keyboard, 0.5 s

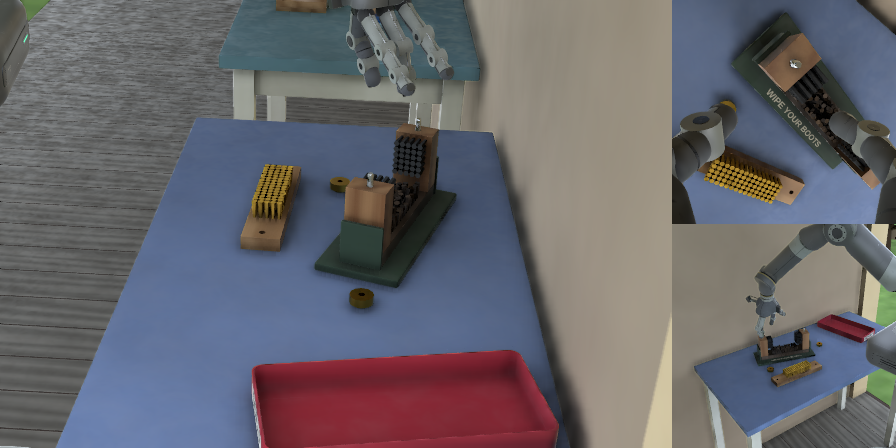R 97 524 1499, 25 96 -11, 42 -21 -88, 75, tips 0 -50 176, 30 126 156, 0 48 178, -30 120 161. Camera 729, 2 46 89, 100 -4 0

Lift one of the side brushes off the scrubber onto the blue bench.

> d16 f28 s8 i10 e37 l10 ring 0 -3 2
